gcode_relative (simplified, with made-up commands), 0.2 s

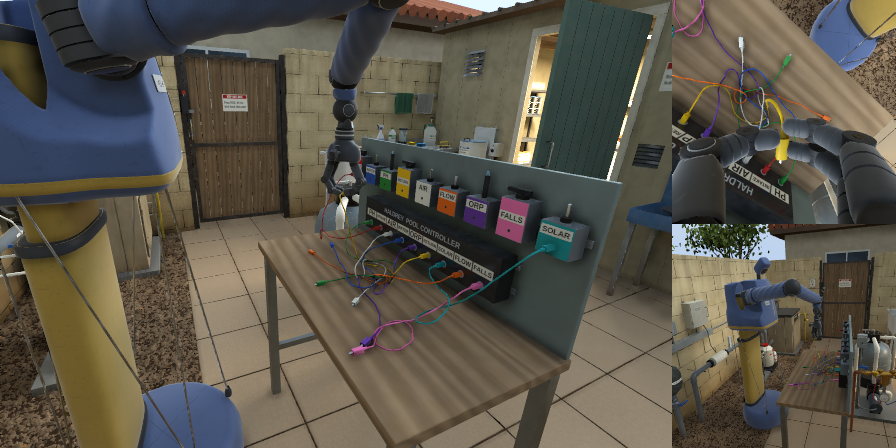R 656 -66 274, 0 0 -100, -66 75 0, 3, tips 0 -16 158, 15 8 160, -15 13 160. Base. Camera 278 -1074 550, 31 89 -33, 94 -33 2

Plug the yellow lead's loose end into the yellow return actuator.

G91 G1 X42.0 Y-1.3 Z5.9 A0.0 B-0.1 C-13.1 S0.0
